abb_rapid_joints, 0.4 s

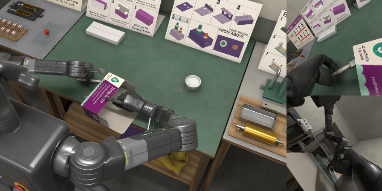R joints 73 39 -122 73 29 64 19, 439 -73 851, 19 82 -55, -25 58 78, 0, tips 32 78 95, 29 110 121, 5 40 64, -10 38 59, -22 37 54. L joints 62 29 -81 97 26 -87 91, 515 118 824, 0 0 -100, -93 -37 0, 8, tips 15 -34 125, 24 -58 126, 6 -58 124, -10 -42 56, -22 -42 51. Torso joints 310. Base. Camera -232 -493 1976, 54 24 -81, 42 -91 1
T_ROB_R: MoveAbsJ [73.4,38.7,-121.8,73.5,28.6,64.3,18.5], vmax, fine, tool0;
T_ROB_R: g_MoveTo 0.0;
T_ROB_R: Set_thumb [32.3,78.0,94.6];
T_ROB_R: Set_index [29.3,110.2,121.3];
T_ROB_R: Set_middle [5.4,40.4,64.2];
T_ROB_R: Set_ring [-9.9,37.5,58.7];
T_ROB_R: Set_little [-22.3,37.1,54.1];
T_ROB_L: MoveAbsJ [61.6,28.9,-81.2,97.2,26.3,-86.7,90.9], vmax, fine, tool0;
T_ROB_L: g_MoveTo 8.5;
T_ROB_L: Set_thumb [15.4,-34.3,124.5];
T_ROB_L: Set_index [24.1,-57.6,125.5];
T_ROB_L: Set_middle [5.9,-57.8,124.5];
T_ROB_L: Set_ring [-10.0,-42.4,56.1];
T_ROB_L: Set_little [-21.8,-41.6,50.6];
Set_torso [309.7];
Set_base [0.0,0.0,0.0];

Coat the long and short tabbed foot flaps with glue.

T_ROB_R: MoveAbsJ [73.4,38.7,-122.0,73.4,28.3,63.7,18.3], vmax, fine, tool0;
T_ROB_R: Set_thumb [32.7,78.1,95.3];
T_ROB_R: Set_index [28.3,97.2,125.3];
T_ROB_R: Set_middle [5.4,40.4,64.1];
T_ROB_R: Set_ring [-9.8,37.9,59.1];
T_ROB_R: Set_little [-22.2,37.1,54.0];
T_ROB_L: MoveAbsJ [62.4,26.0,-82.2,97.4,26.5,-89.4,92.9], vmax, fine, tool0;
T_ROB_L: g_MoveTo 0.0;
T_ROB_L: Set_thumb [16.8,-44.5,121.3];
T_ROB_L: Set_index [23.3,-53.6,124.2];
T_ROB_L: Set_middle [5.6,-52.4,122.0];
T_ROB_L: Set_ring [-10.5,-41.9,56.8];
T_ROB_L: Set_little [-21.1,-40.7,51.3];
Set_base [0.1,0.0,0.0];
